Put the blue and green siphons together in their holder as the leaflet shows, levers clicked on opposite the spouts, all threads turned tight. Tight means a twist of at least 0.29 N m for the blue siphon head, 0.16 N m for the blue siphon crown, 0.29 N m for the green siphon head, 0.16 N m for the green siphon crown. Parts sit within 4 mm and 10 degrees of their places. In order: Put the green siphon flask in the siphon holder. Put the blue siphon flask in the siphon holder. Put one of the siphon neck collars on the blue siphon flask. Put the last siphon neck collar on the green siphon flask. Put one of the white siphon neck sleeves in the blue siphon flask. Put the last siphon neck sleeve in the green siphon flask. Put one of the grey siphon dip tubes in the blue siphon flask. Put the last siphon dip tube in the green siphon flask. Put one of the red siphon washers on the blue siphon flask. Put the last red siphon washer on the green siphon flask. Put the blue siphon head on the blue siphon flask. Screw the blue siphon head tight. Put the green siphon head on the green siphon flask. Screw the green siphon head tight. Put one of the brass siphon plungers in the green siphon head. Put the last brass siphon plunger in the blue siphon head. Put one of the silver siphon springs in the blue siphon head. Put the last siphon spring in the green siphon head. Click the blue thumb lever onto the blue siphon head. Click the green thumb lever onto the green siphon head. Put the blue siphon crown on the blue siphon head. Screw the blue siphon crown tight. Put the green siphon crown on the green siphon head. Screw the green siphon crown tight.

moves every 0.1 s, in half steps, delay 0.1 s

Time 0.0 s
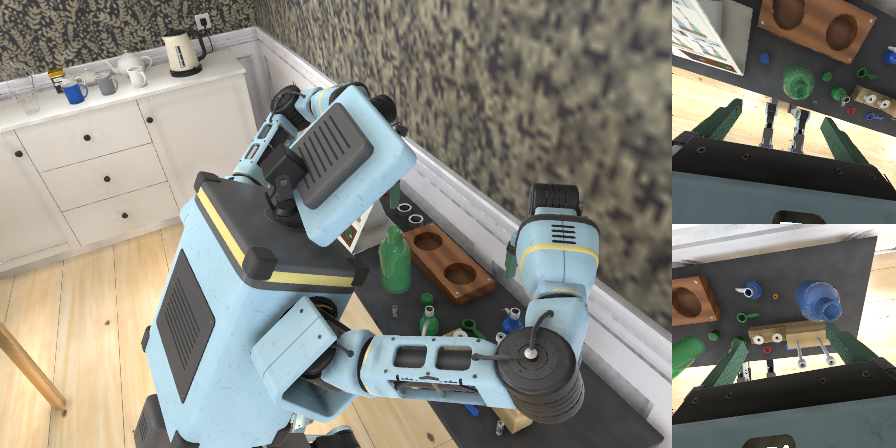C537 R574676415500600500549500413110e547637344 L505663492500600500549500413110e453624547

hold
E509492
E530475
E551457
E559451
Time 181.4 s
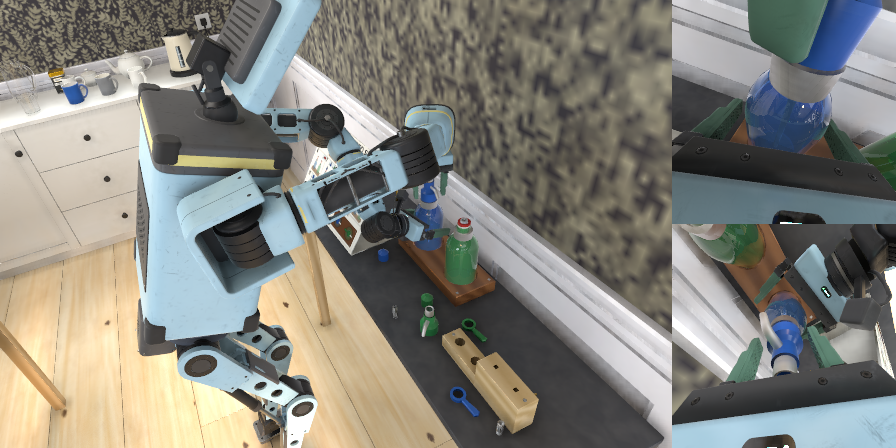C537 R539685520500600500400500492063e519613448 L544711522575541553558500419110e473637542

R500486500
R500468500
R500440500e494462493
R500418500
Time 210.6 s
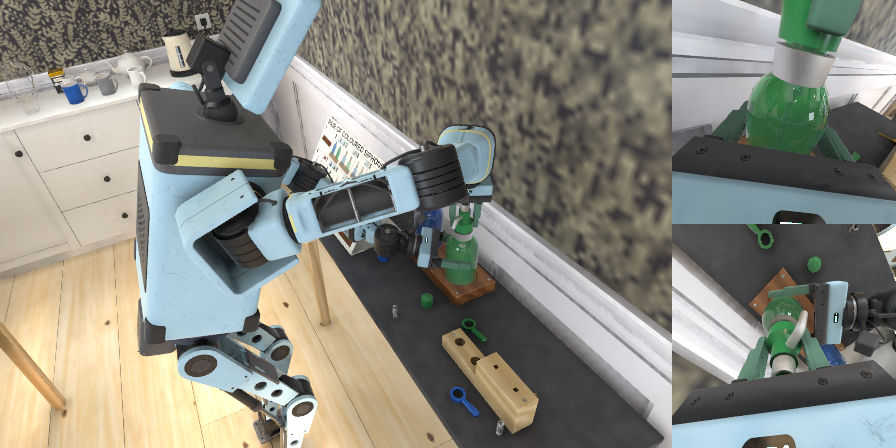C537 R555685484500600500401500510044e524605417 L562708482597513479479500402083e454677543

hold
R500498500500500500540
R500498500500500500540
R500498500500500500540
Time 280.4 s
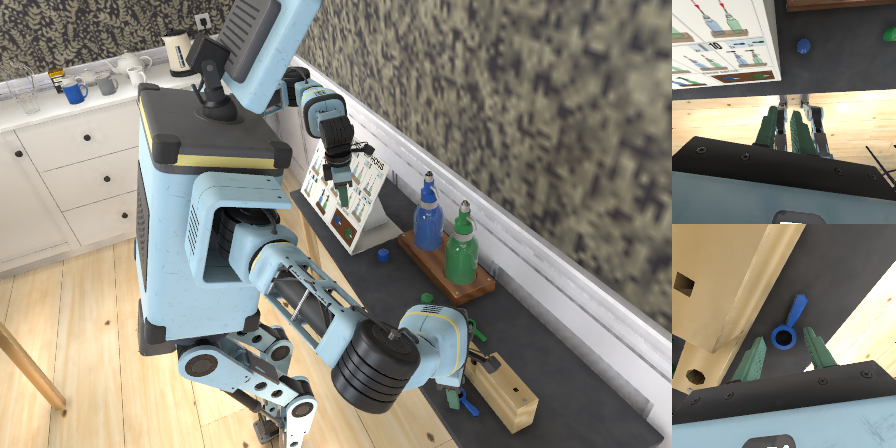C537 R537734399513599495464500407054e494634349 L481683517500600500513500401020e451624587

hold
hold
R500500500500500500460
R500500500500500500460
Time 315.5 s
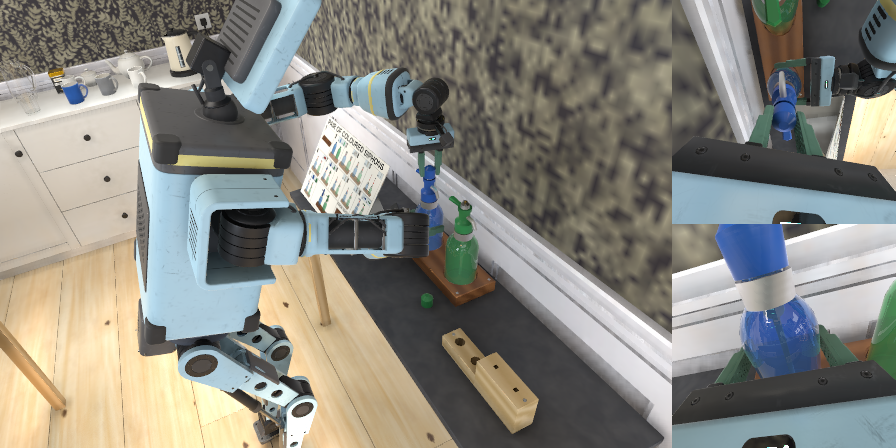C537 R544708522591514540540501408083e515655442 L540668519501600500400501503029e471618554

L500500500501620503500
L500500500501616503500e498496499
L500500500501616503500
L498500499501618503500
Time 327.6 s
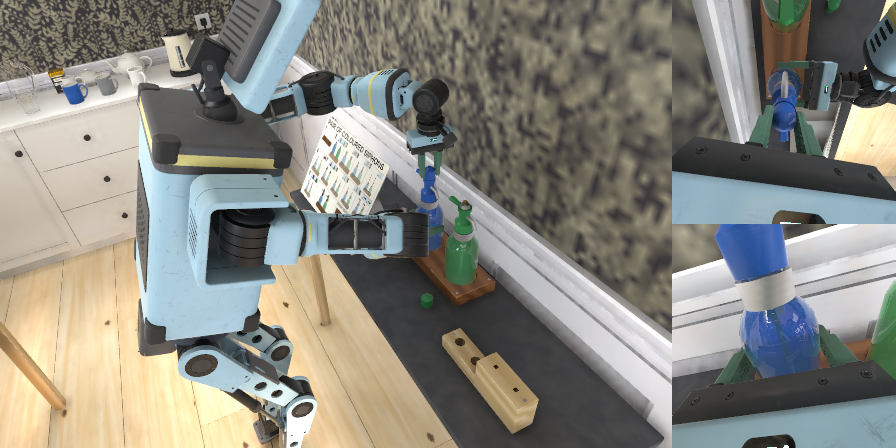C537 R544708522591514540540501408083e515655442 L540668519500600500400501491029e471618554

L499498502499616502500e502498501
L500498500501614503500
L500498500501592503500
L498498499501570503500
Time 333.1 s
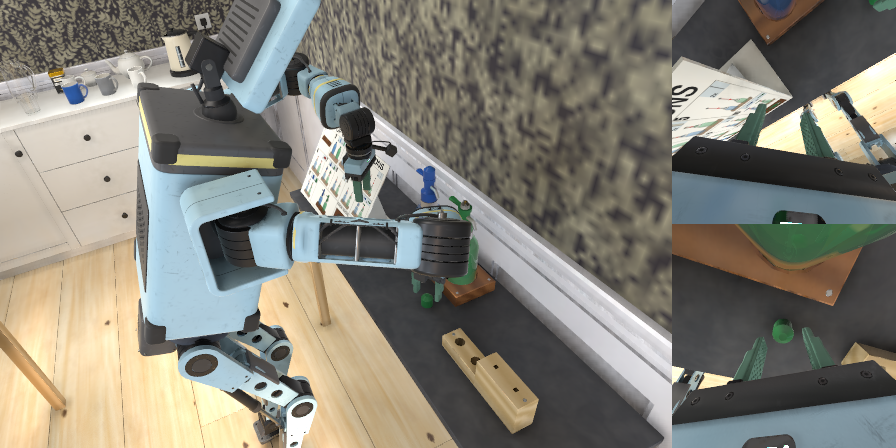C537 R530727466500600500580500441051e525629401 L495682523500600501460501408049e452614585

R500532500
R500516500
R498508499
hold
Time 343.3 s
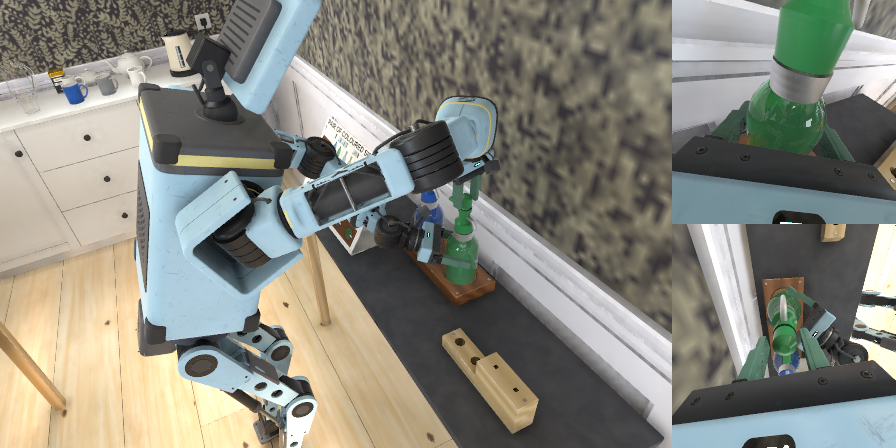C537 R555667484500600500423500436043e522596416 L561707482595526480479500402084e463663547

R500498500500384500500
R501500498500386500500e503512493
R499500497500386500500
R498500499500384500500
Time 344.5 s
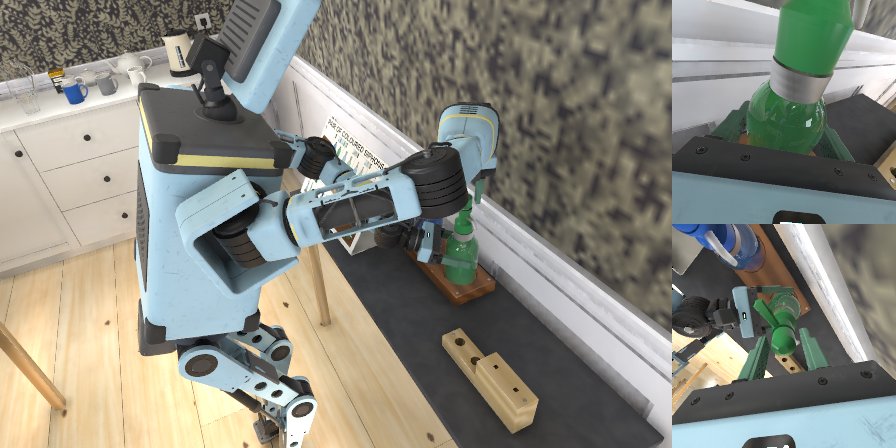C537 R555667484500600500599500512043e525605413 L561707482595526480479500402084e463663547

R498502499500384500500
R500498500500386500500
R501498498500384500500e502510496
R501500498500384500500
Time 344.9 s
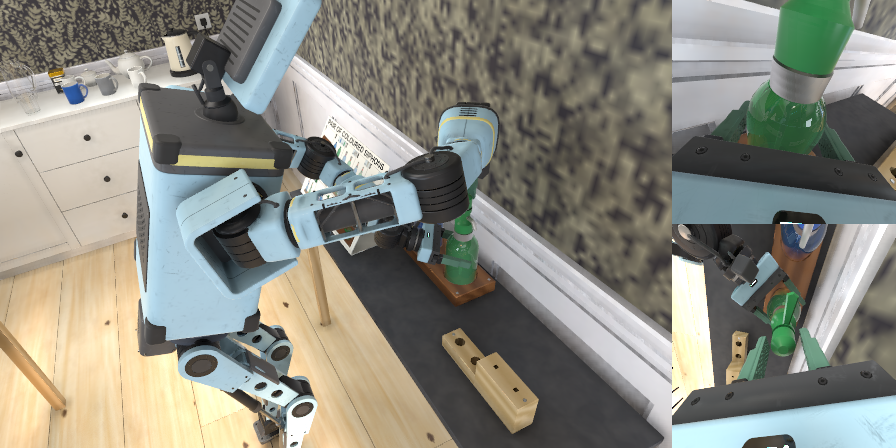C537 R555667484500600500556500583043e525607413 L561707482595526480479500402084e463663547

R498500499500396500500e501504498
R500502500500418500500
R500500500500444500460
R501500498500476500460
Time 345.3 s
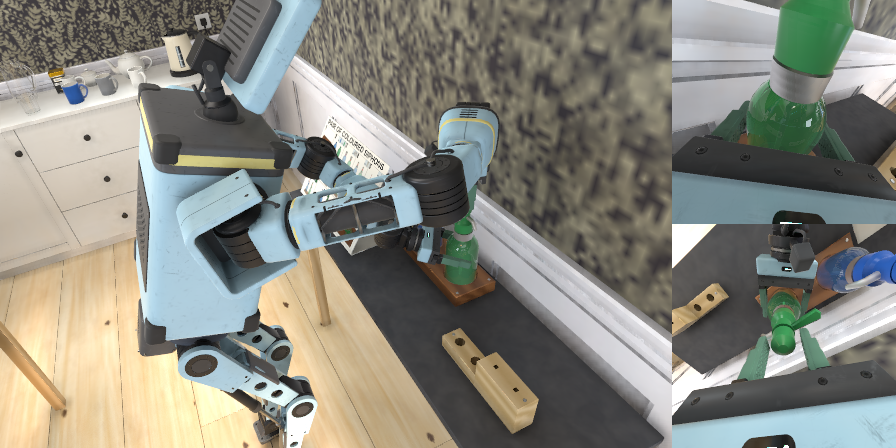C537 R555667484500600500484500599043e525609413 L561707482595526480479500402084e463663547

R500500500500494500460
R500500500
hold
hold
R500500500500514500500
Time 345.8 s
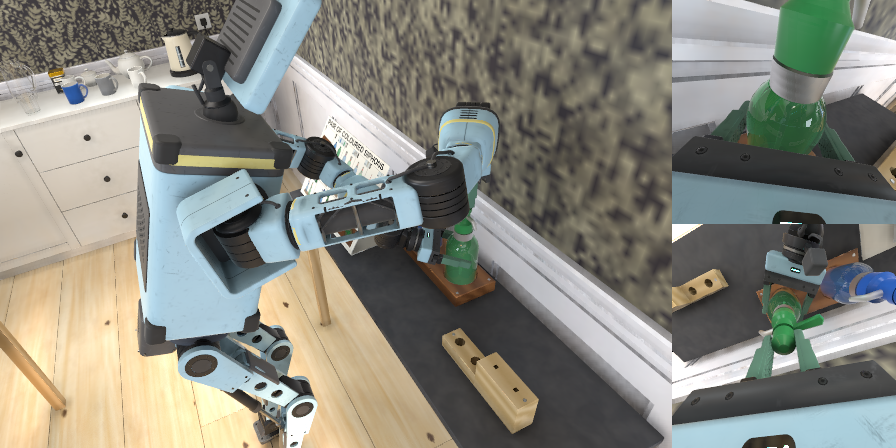C537 R555667484500600500473500596029e525609413 L561707482595526480479500402084e463663547

R500500500500540500500e498494499
R500500500500570500500
R500500500500594500500e497490501
R500500500501610498500
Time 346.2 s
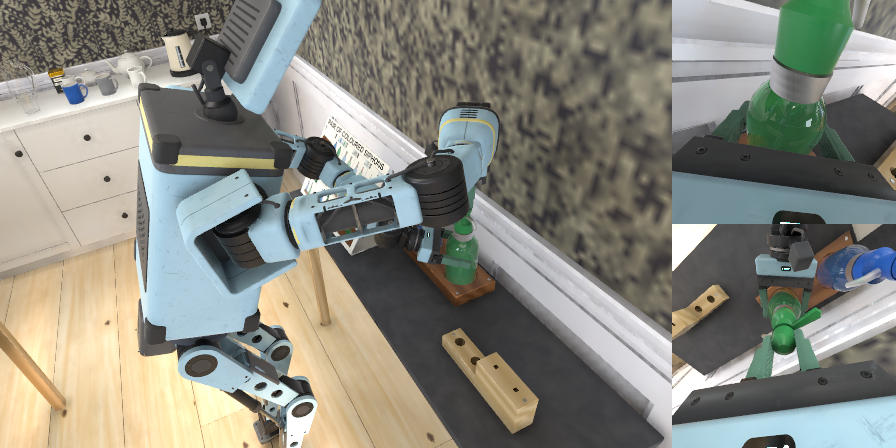C537 R555667484500600500501500600029e525609413 L561707482595526480479500402084e463663547

R499500502501614498500e497488501
R499500502500616500500
R499500502500614500500e498490504
R499500502500614500500
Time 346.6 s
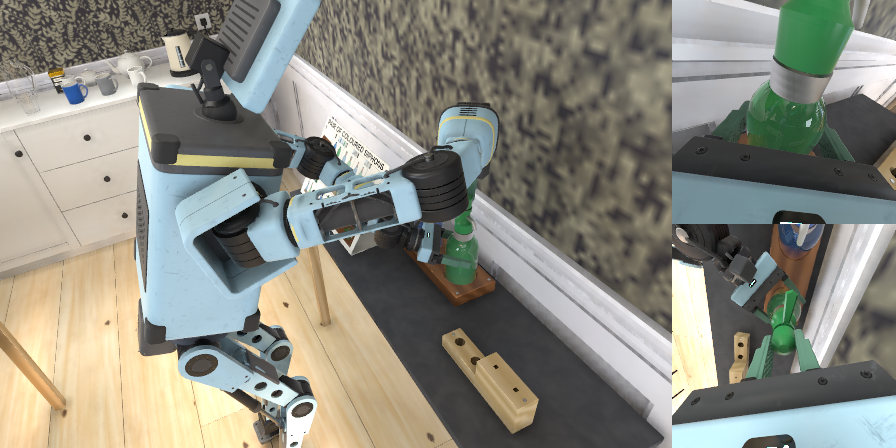C537 R555667484500600499575500566029e525606413 L561707482595526480479500402084e463663546

R499500502501614498500e497488501
R501500503501616498500
R501500503500614500500e496484505
R501500503500616500500
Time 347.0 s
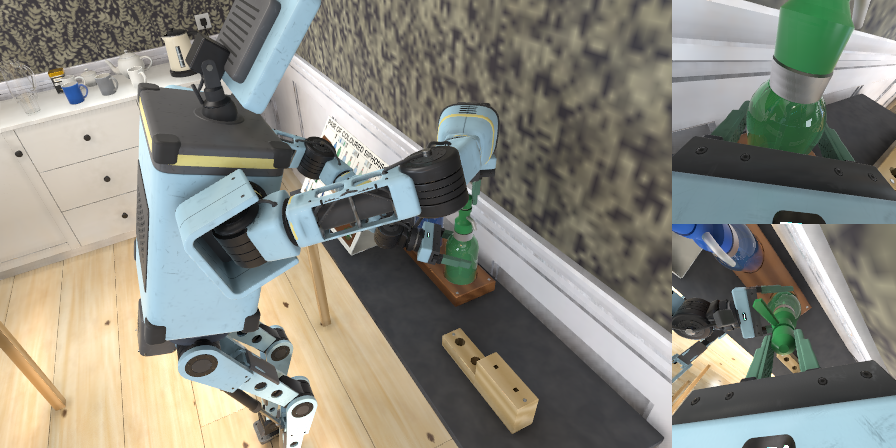C537 R555667484500600500599500487029e524604413 L561707482595526480479500402084e463663547

R501500503501614498500e496482505
R502500501501614498500
R502500501501614498500
R502500501500616500500e495482507
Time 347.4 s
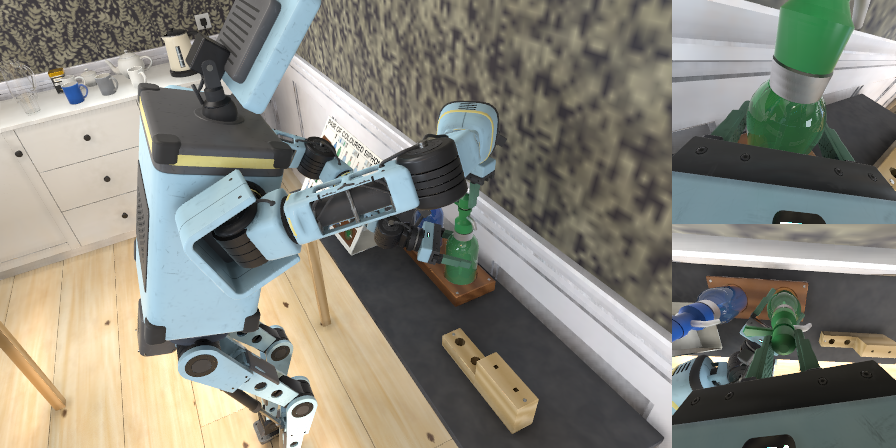C537 R555667484499600500556500417029e524601414 L561707482595526480479500402084e463663547

R502500501500616500500
R502500501500614500500
R502500501498614499500e494482508
R502500501500616500500
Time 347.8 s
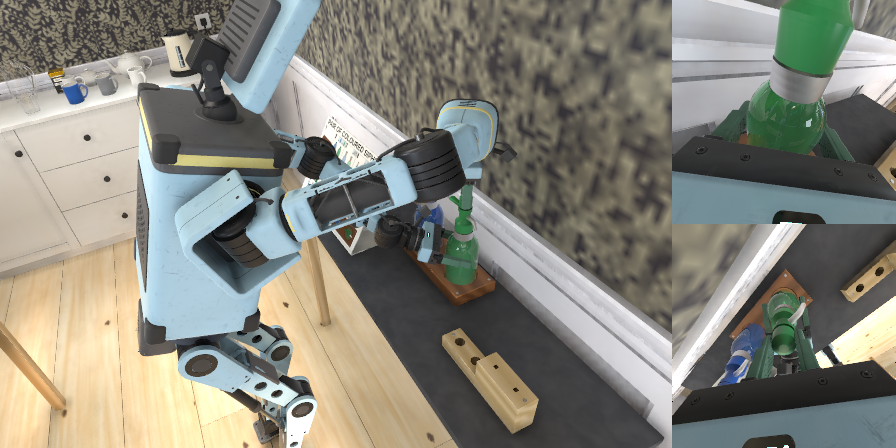C537 R555668484499600500474500403029e523598415 L561707482595526480479500402084e463663546

R500500500500614500500
R500498500500616500500e492478509
R500498500500616500500
R499498502500602500500
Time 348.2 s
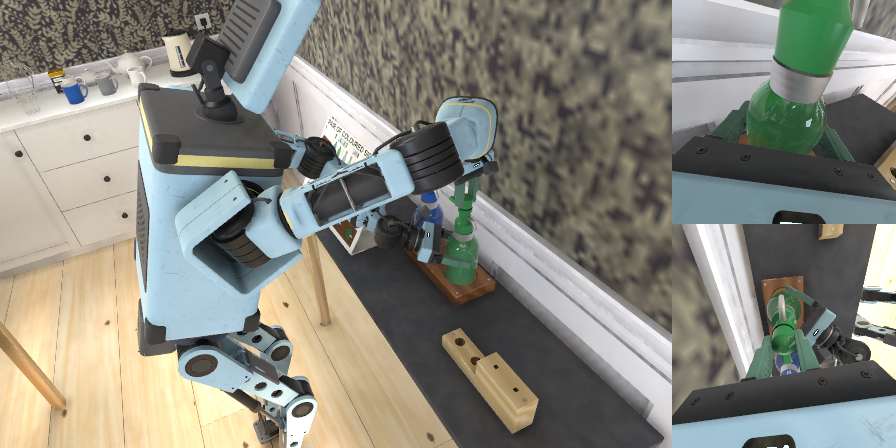C537 R555668484500600501410500457029e521594417 L561707482595526480479500402084e463663546

R500498500500584500500
R500498500500554500500
R500498500500524500500e497492507
hold
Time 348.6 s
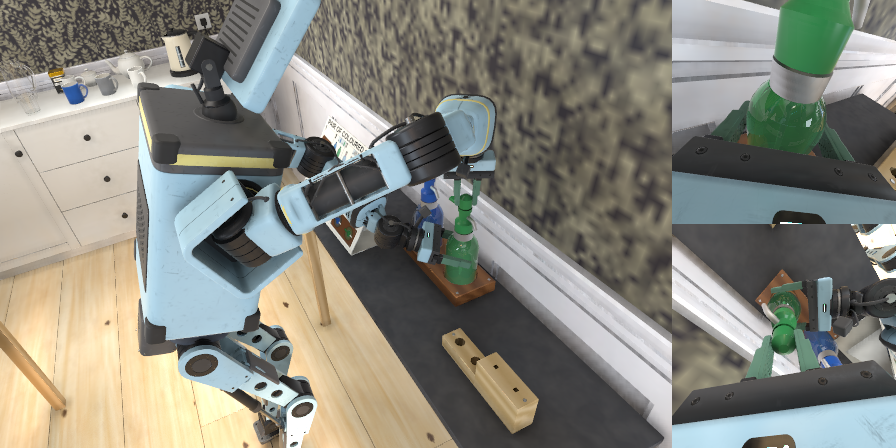C537 R555668484500600500401500517029e520592418 L561707482595525480479500402084e463663546

hold
hold
hold
R500498500500500500515
hold
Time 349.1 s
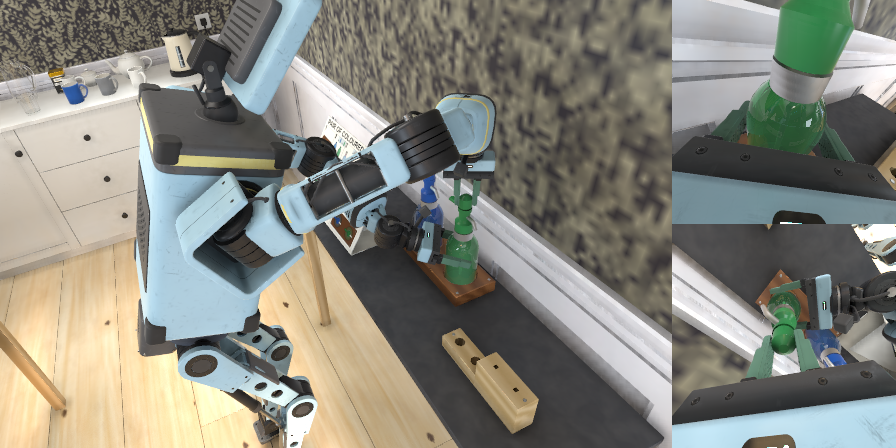C537 R555668484500600500402500520029e520591419 L561707482595526480479500402084e463663547

hold
hold
R500502500500496500500
R500502500500474500500
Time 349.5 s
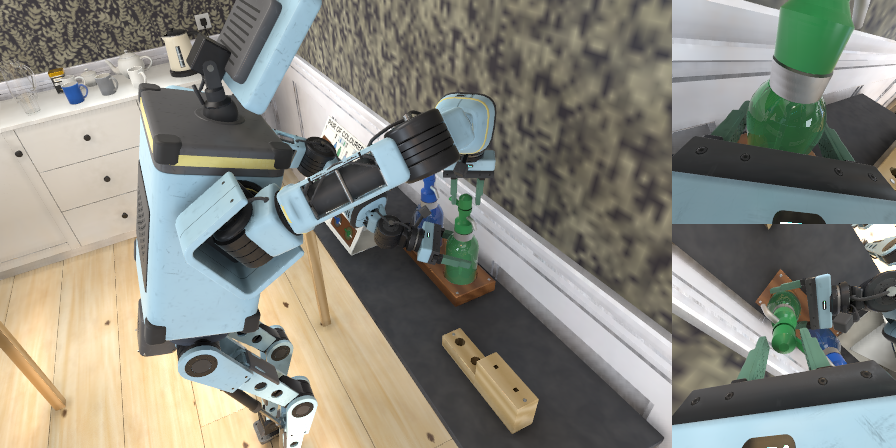C537 R555667484500600500402500519044e520591419 L561707482595526480479500402084e463663547

R500500500500446500500
R498500499500418500500e507514494
R499500497500398500500
R501500498500388500500e507516490
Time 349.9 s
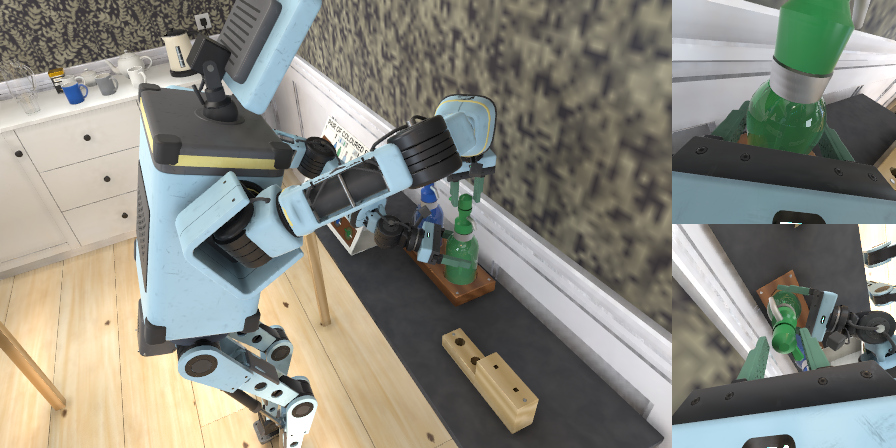C537 R555667484500600500404500473044e521593418 L561707482595526480479500402084e463663547

R501500498500386500500
R500500500500386500500
R498502499500388500500e506516496
R500500500500386500500
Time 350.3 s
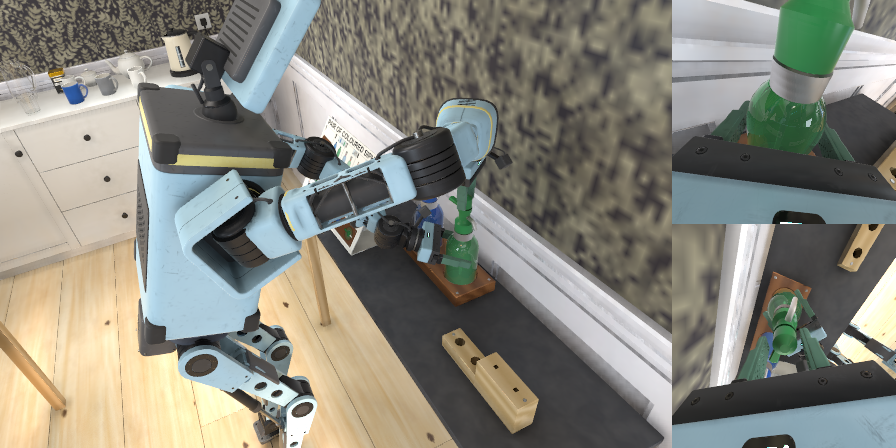C537 R555668484500600500456500410044e522597415 L561707482595526480479500402084e463663546

R500498500500386500500
R501502498498386499500e504516495
R501500498500386500500
R498500499500386500500e504512500
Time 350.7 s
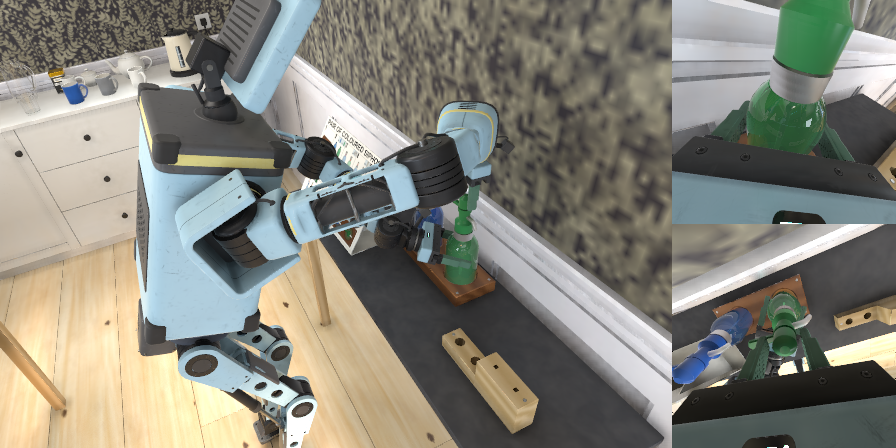C537 R555668484500600500539500408044e523601414 L561707482595526480479500402084e463663547

R500500500500386500500
R500500500500386500500e502506501
R501500498500386500500
R500498500500388500500
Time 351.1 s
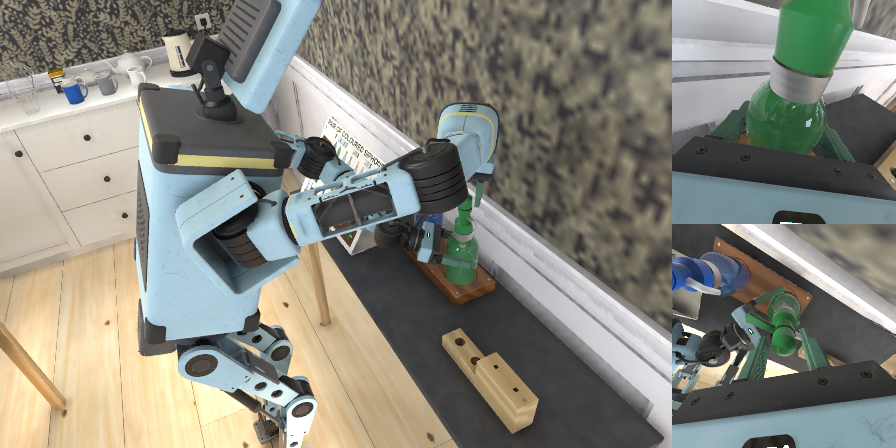C537 R555668484500600500595500468044e524603414 L561707482595526480479500402084e463663547

R500500500500386500500e503512499
R500500500500386500500
R500500500500386500500
R498502499500388500500e502510496
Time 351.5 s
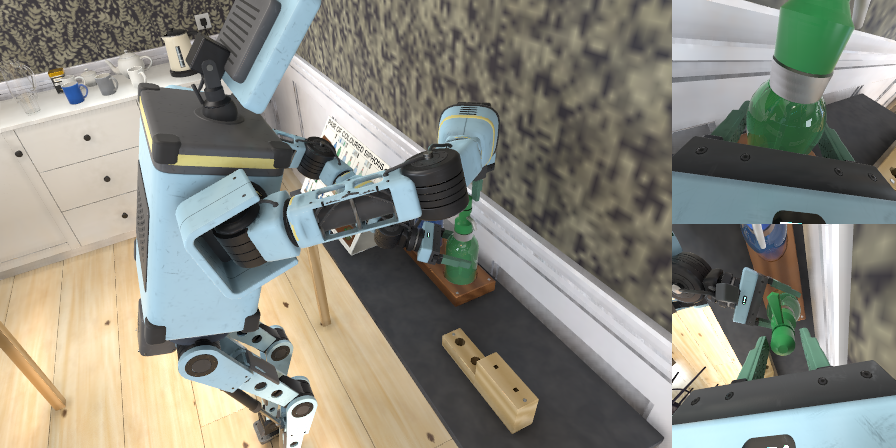C537 R555667484500600500587500550044e525606413 L561707482595526480479500402084e463663547

R500500500501386498500
R501500498500384500500e501504498
R501500498500390500500
R500498500500406500500
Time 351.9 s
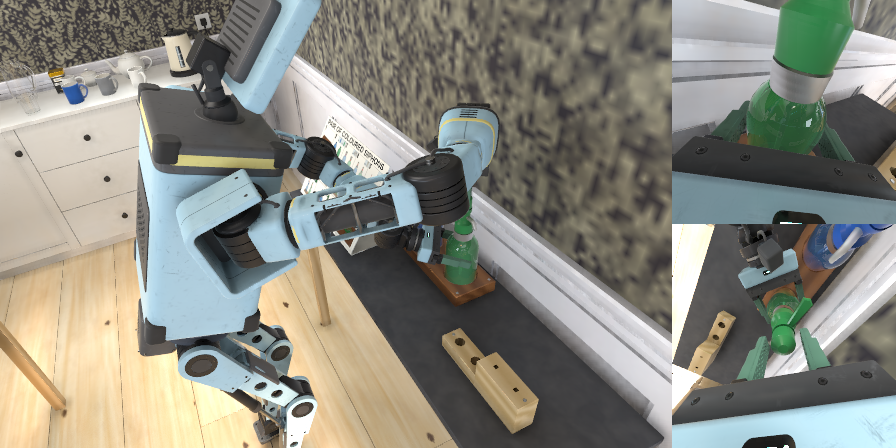C537 R555668484500600500520500598044e525608413 L561707482595526480479500402084e463663547

R498500499500432500460
R500500500500462500460
R500500500500486500461
hold
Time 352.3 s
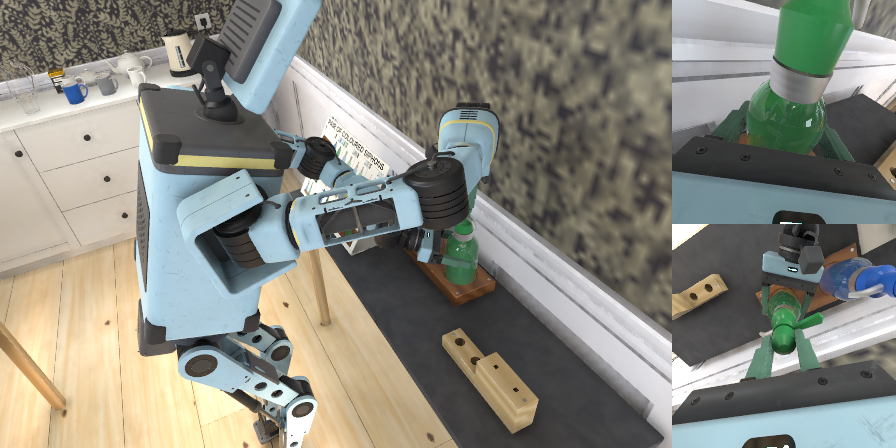C537 R555667484500600500478500598030e525610413 L561707482595526480479500402084e463663547

R500500500500504500500
R500500500500526500500e498494499
R500500500500554500500
R500500500500582500500e498490504
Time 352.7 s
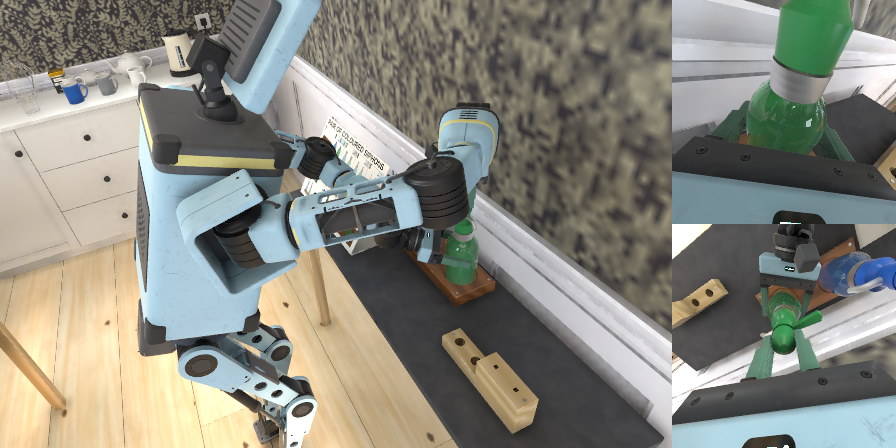C537 R555667484500600500490500600029e525609413 L561707482595526480479500402084e463663547

R500500500500604500500
R500500500500614500500e498488504
R499500502500614500500
R499500502500614500500e498490504
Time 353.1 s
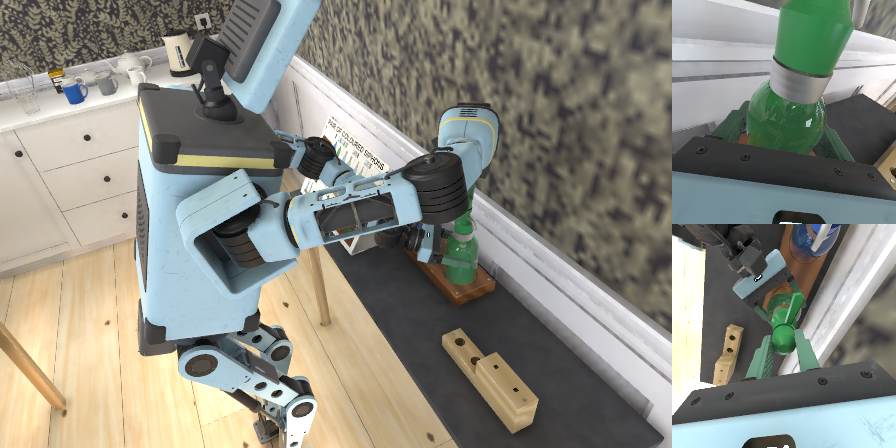C537 R555667484500600500562500579029e525607413 L561707482595526480479500402084e463663547

R499500502500614500500
R499500502500614500500e497486503
R501500503500612500500
R501500503500614500500
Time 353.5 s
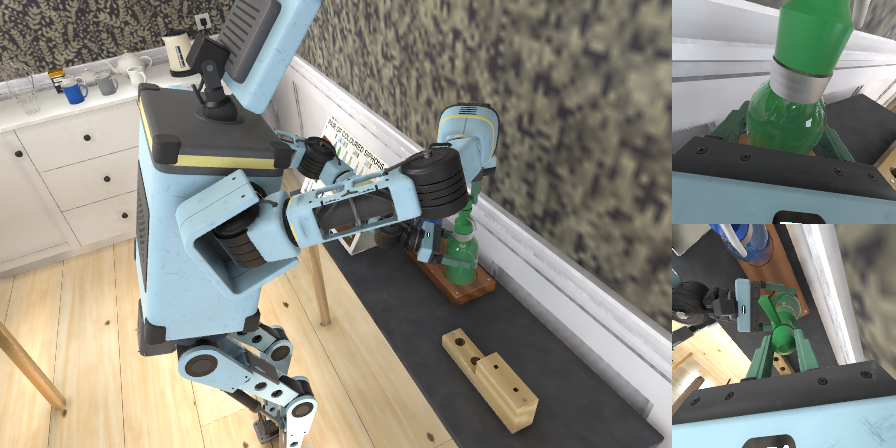C537 R555668484500600500600500506029e525605413 L561707482595526480479500402084e463663547

R501500503500614500500e497488503
R500500500501616498500
R500500500501614498500e498484505
R502500501500614500500
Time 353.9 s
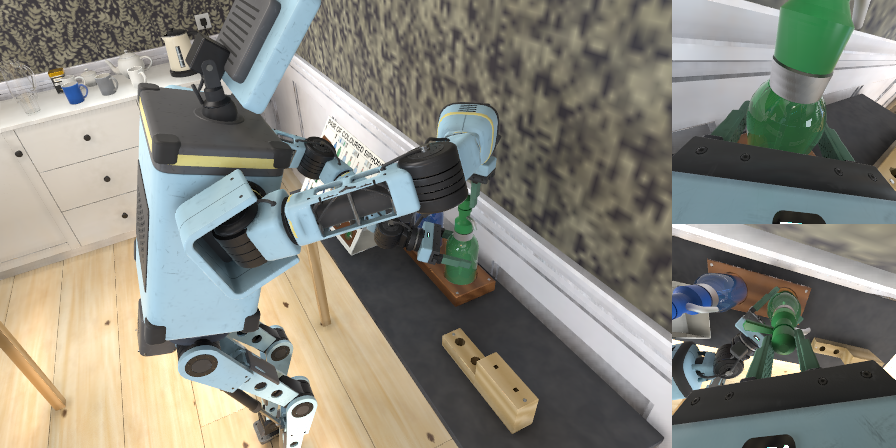C537 R555668484500600500570500429029e524603414 L561707482595526480479500402084e463663547

R501500503500614500500e496486505
R502500501500614500500
R502500501500614500500e494482504
R502500501500614500500
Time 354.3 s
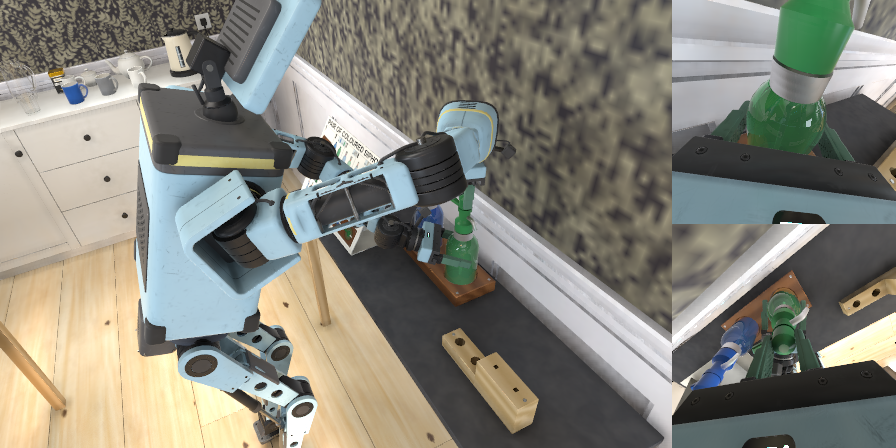C537 R555668484499600500494500400029e523600415 L561707482595526480479500402084e463663547

R501500503500616500500e494480508
R502500501500614500500
R500500500500614500500
R500500500500614500500e492478509
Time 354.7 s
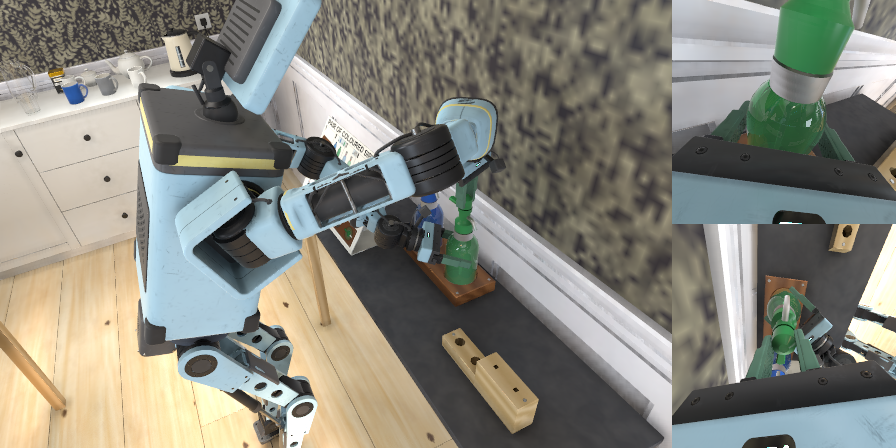C537 R555668484500600500421500439029e522596416 L561707482595526480479500402084e463663547

R499500502500610500500
R501500503500592500500
R500500500500570500500
R500500500500540500500
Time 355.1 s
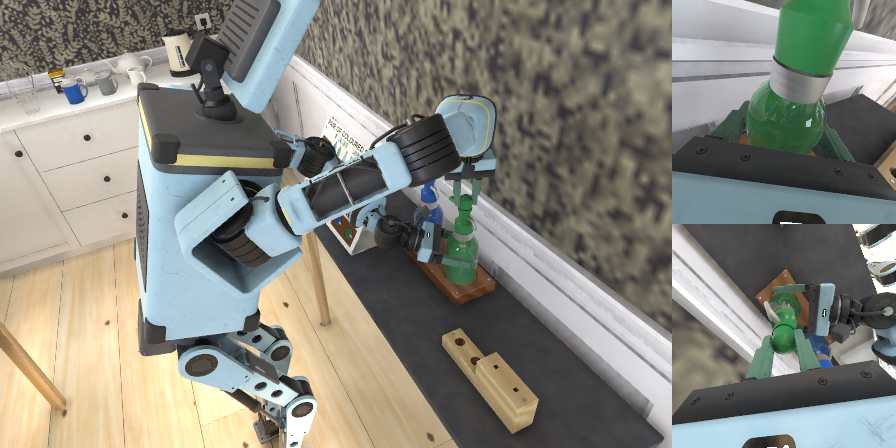C537 R555668484500600500400500509029e521593418 L561707482595526480479500402084e463663546

hold
hold
R500500500500500500515
hold
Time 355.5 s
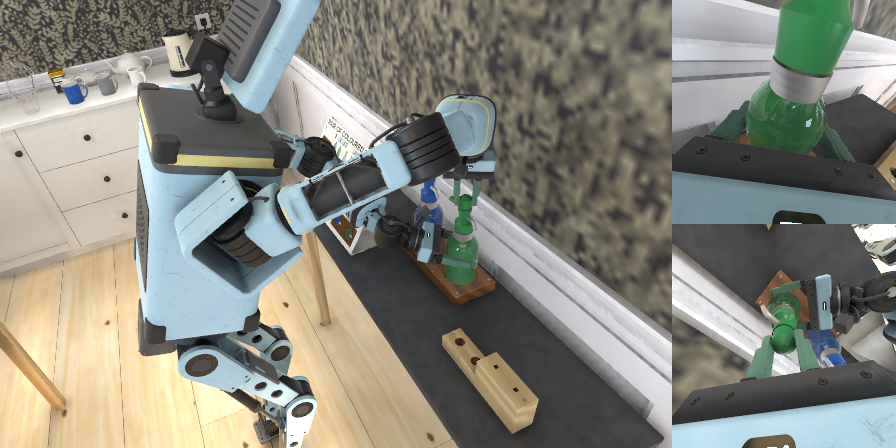C537 R555668484500600500402500520029e520592418 L561707482595526480479500402084e463663546

hold
R500500500
R500500500500494500500
R500500500500474500500
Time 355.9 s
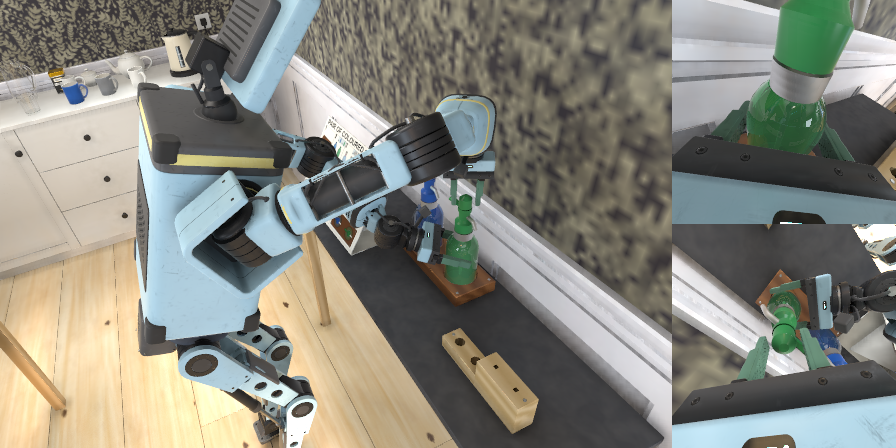C537 R555668484500600500402500519044e520592418 L561707482595526480479500402084e463663546

R500500500500448500500e503506499
R501500498500420500500
R499500497500400500500e506514492
R499500497500392500500
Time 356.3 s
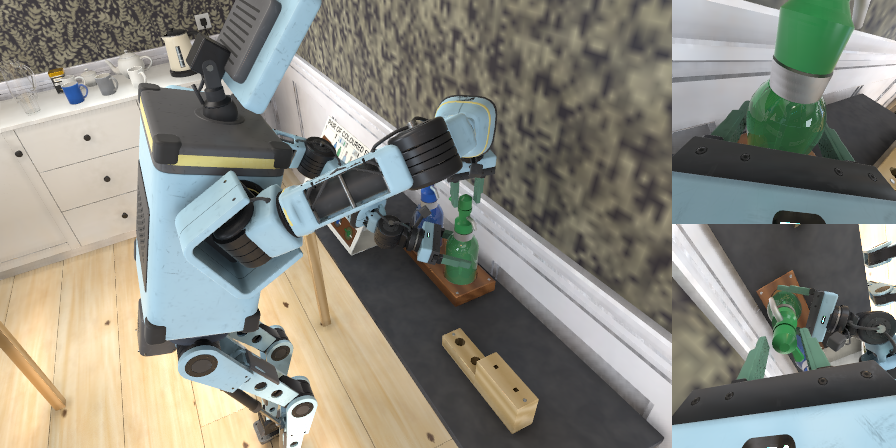C537 R555668484500600500403500474044e521594417 L561707482595526480479500402084e463663547

R500500500500388500500
R500500500500388500500e506516496
R500500500500388500500
R500500500500386500500
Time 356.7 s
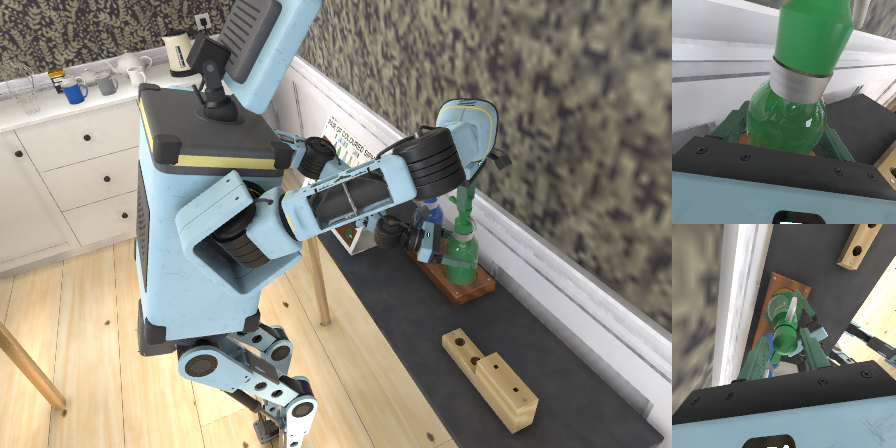C537 R555668484500600500454500411044e522597416 L561707482595526480479500402084e463663547

R499502497500390500500e505514498
R500500500500388500500
R500498500500388500500
R499502497498388499500e503512497
